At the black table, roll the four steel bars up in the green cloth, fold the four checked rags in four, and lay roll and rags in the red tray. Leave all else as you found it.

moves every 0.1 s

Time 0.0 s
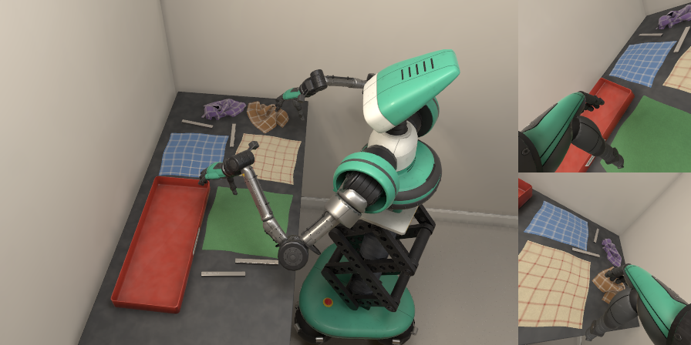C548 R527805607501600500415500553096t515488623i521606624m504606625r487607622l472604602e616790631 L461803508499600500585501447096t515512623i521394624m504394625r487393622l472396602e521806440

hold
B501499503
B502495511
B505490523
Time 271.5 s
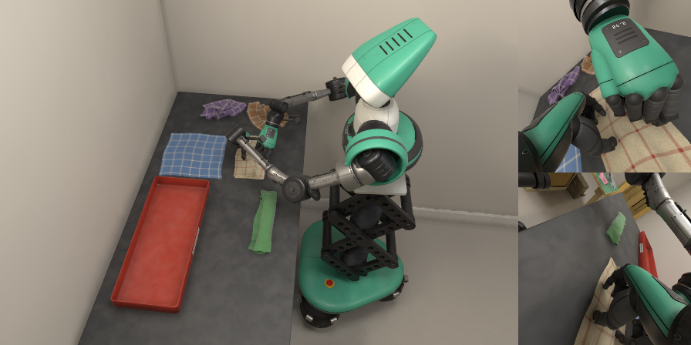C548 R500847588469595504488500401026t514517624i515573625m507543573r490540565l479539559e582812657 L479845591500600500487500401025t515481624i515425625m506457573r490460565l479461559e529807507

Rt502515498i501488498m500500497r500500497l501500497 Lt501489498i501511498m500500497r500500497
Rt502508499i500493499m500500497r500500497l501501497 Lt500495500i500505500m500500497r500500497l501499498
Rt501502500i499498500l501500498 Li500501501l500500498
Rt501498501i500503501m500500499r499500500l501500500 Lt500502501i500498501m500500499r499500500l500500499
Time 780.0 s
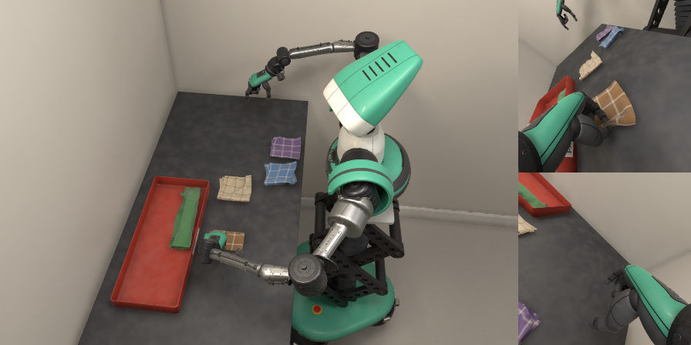C548 R494807635500600500400500495047t515504624i515589625m506543574r490540566l479539559e601750642 L462844465501600506487506401000t516461623i517445624m507455563r489457556l478458551e528778404

L500483503498500500500
L500480504498500501500
L501479505498500501500
L501477507498500500500e499490499
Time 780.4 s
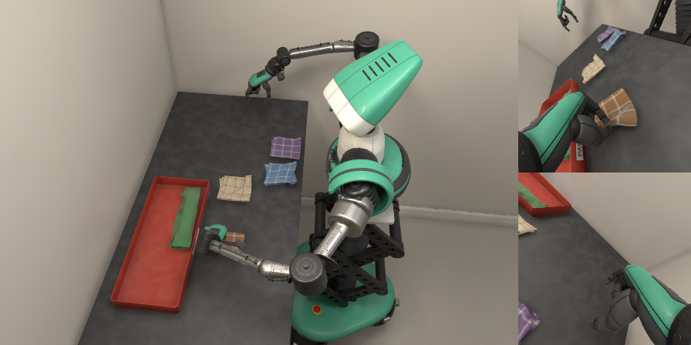C548 R494807635500600500400500495047t515504624i515589625m506543574r490540566l479539559e601750642 L462836467500600503487503401000t516461623i517445624m507455563r489457556l478458551e528776404

L501476507e499489499
L501475507498500500500
L501476507
L500475506499499500500
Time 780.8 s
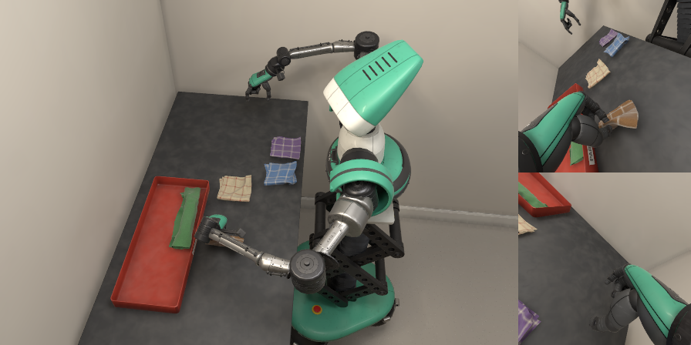C548 R494807635500600500400500495047t515504624i515589625m506543574r490540566l479539559e601750642 L462826469500600501488501401000t516461623i517445624m507455563r489457556l478458551e527772404

L499475504499498500500
L499474501499497500500
L498474500500496500500
L498476499500496500500
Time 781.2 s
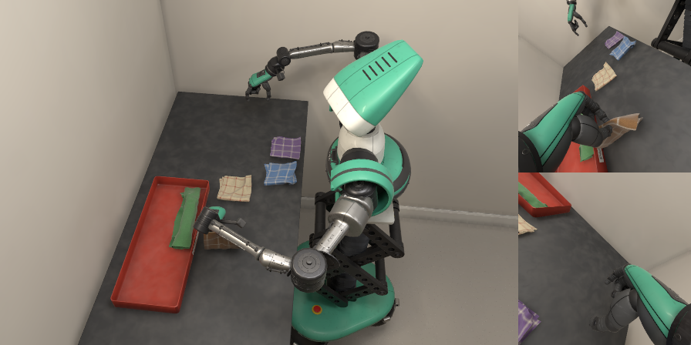C548 R494807635500600500400500495047t515504624i515589625m506543574r490540566l479539559e601750642 L462816470500600500492500400000t515461623i517445624m507455563r489457556l478458551e527770403

L498478499500496500500
L498483499500497499500
L498488499500498499500
L499493499500499500500
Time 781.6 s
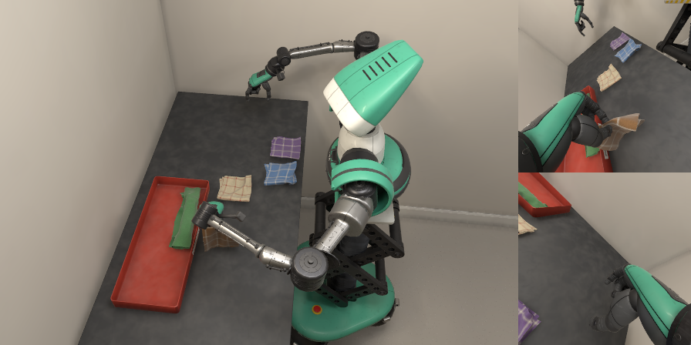C548 R494807635500600500400500495047t515504624i515589625m506543574r490540566l479539559e601750642 L461810469501600500496500400000t515461623i517445624m507455563r489457556l478458551e527768403

hold
hold
hold
hold
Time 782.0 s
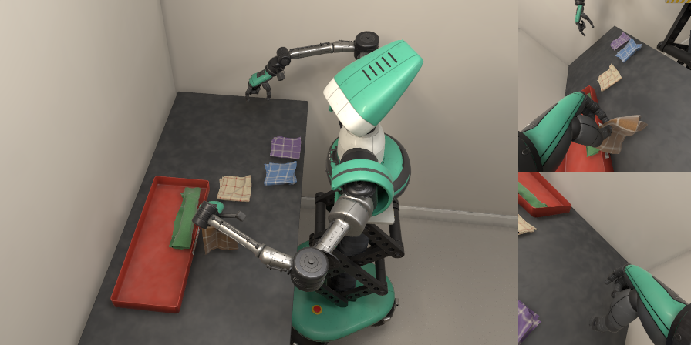C548 R494807635500600500400500495047t515504624i515589625m506543574r490540566l479539559e601750642 L461810469500600500496500400000t515461623i517445624m507455563r489457556l478458551e528768403

hold
hold
hold
hold
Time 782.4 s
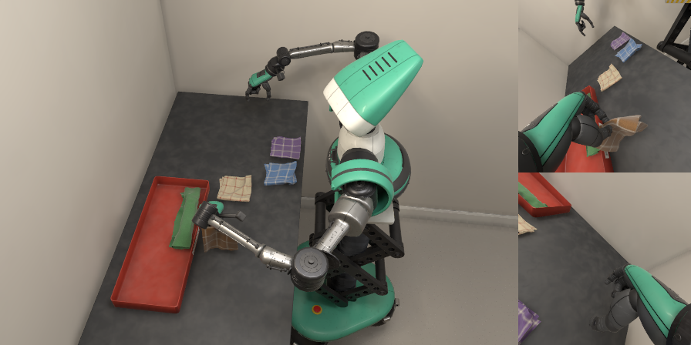C548 R494807635500600500400500495047t515504624i515589625m506543574r490540566l479539559e601750642 L461810469500600500496500400000t515461623i517445624m507455563r489457556l478458551e528768403

hold
hold
hold
hold
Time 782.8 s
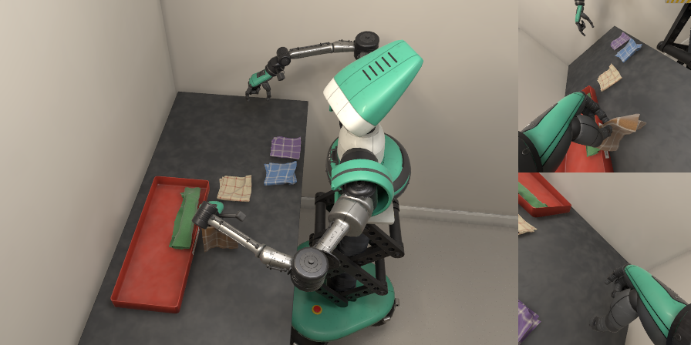C548 R494807635500600500400500495047t515504624i515589625m506543574r490540566l479539559e601750642 L461810469500600500496500400000t515461623i517445624m507455563r489457556l478458551e528768403

hold
hold
hold
hold
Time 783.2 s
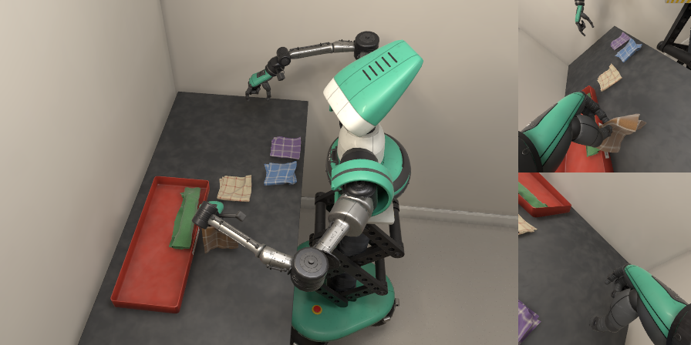C548 R494807635500600500400500495047t515504624i515589625m506543574r490540566l479539559e601750642 L461810469500600500496500400000t515461623i517445624m507455563r489457556l478458551e528768403

hold
hold
hold
hold
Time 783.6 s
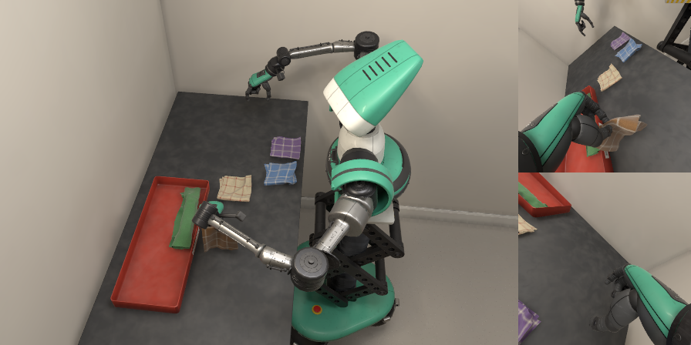C548 R494807635500600500400500495047t515504624i515589625m506543574r490540566l479539559e601750642 L461810469500600500496500400000t515461623i517445624m507455563r489457556l478458551e528768403

hold
hold
hold
hold
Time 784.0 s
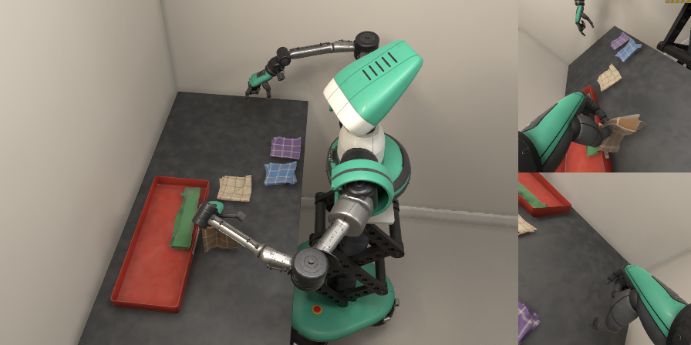C548 R494807635500600500400500495047t515504624i515589625m506543574r490540566l479539559e601750642 L461810469500600500496500400000t515461623i517445624m507455563r489457556l478458551e528768403

hold
hold
hold
hold
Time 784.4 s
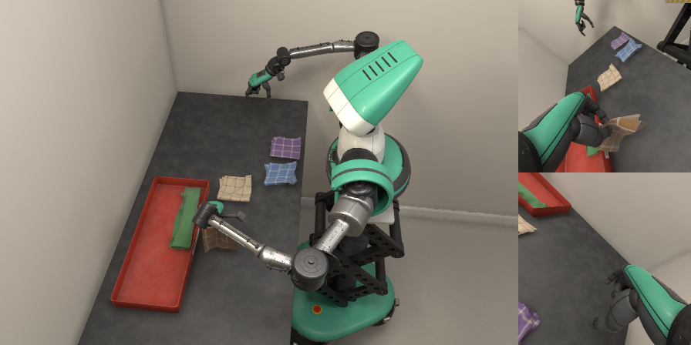C548 R494807635500600500400500495047t515504624i515589625m506543574r490540566l479539559e601750642 L461810469500600500496500400000t515461623i517445624m507455563r489457556l478458551e528768403

hold
hold
hold
L498498499501498500500
L496497496501496500500
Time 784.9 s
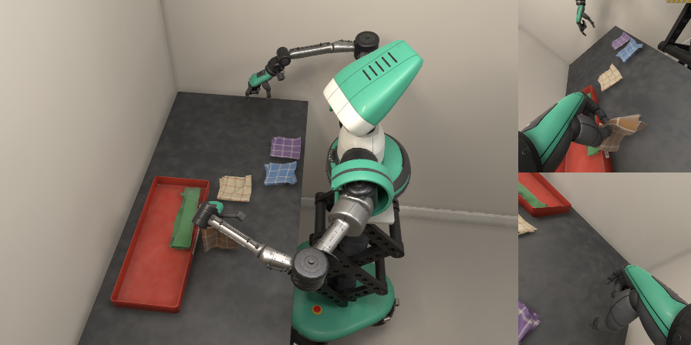C548 R494807635500600500400500495047t515504624i515589625m506543574r490540566l479539559e601750642 L460809469500600500498500400000t515461623i517445624m507455563r489457556l478458551e528768403

L492494492501494500500
L489492489501491500500
L485489485501488501500
L482487482502485501500
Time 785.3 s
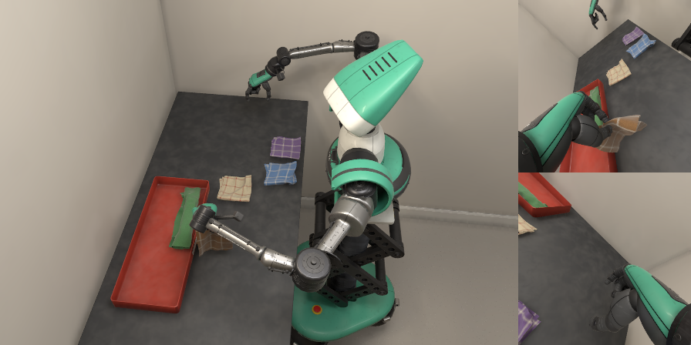C548 R494807635500600500400500495047t515504624i515589625m506543574r490540566l479539559e601750642 L456806464499600502511502401000t515461623i517445624m507455563r489457556l478458551e529767402

L480485481502484501500
L479486481502483501500
L478488481502483501500
L477491482502483501500e501494499
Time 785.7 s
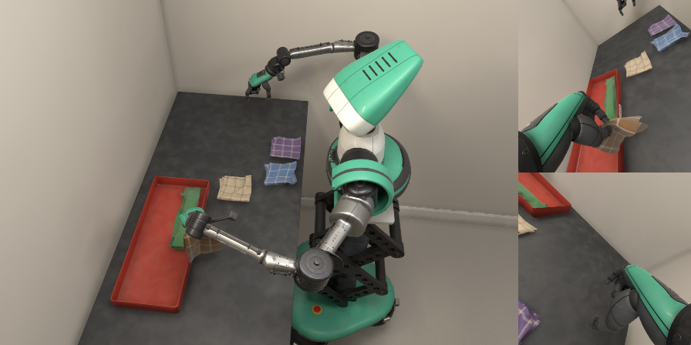C548 R494807635500600500400500495047t515504624i515589625m506543574r490540566l479539559e601750642 L447801457498600505534505406000t515461623i517445624m507455563r489457556l478458551e530766401

L475493483503483502500
L474495484503483503500
L473497484503484503500
L472498485503484503500
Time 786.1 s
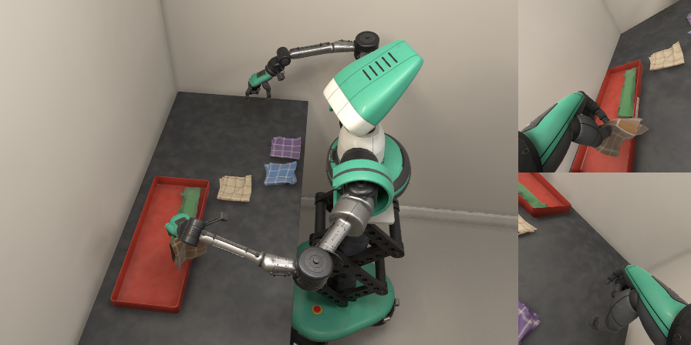C548 R494807635500600500400500495047t515504624i515589625m506543574r490540566l479539559e601750642 L436799450494599508554510416000t515461623i517445624m507455563r489457556l478458551e529765401

L472499485503483503500
L472500486502483503500
L473499486502484503500
L473499486503484503500
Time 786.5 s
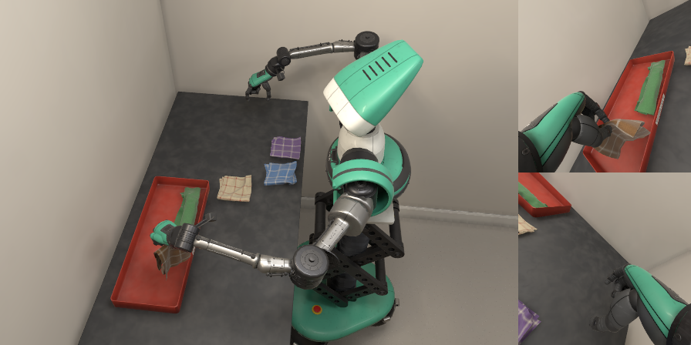C548 R494807635500600500400500495047t515504624i515589625m506543574r490540566l479539559e601750642 L426799445489599510569515429000t515461623i517445624m507455563r489457556l478458551e527765403

L472499486503483504500
L472501487503483504500
L472502489502484504500
L471503490502484504500
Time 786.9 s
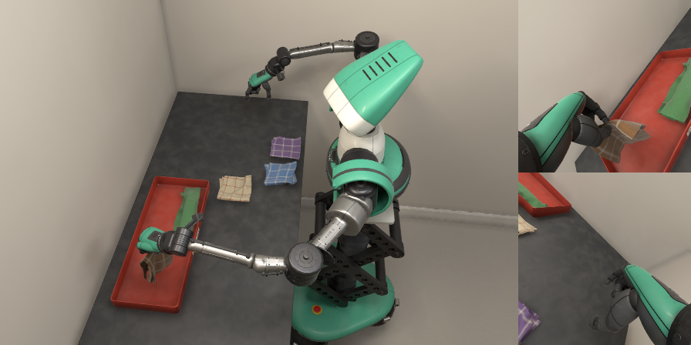C548 R494807635500600500400500495047t515504624i515589625m506543574r490540566l479539559e601750642 L413799440482598511584521450000t514461623i517445624m507455563r489457556l478458551e524766406

L470504492501484505500e489498509
L470505493501484505500
L470506494501484506500
L471506494501484506500
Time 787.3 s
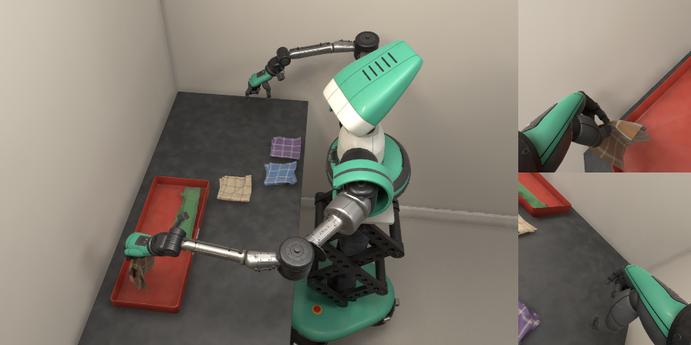C548 R494807635500600500400500495047t515504624i515589625m506543574r490540566l479539559e601750642 L401801437473596508591528470000t514461623i517445624m507455563r489457556l478458551e519766410

L472508495501485505500
L473508496501487505500
L476511497501490504500
L479512499501492504500
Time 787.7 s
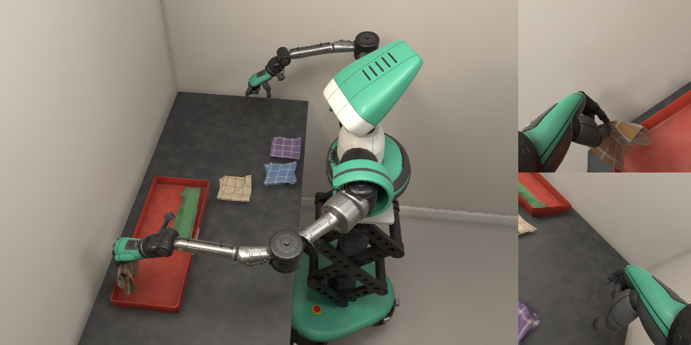C548 R494807635500600500400500495047t515504624i515589625m506543574r490540566l479539559e601750642 L390805435467594506593533486000t514461623i517445624m507455563r489457556l478458551e513767416

L482514500500495503500
L485515501500498503500
L488513501
L491511501500500502500
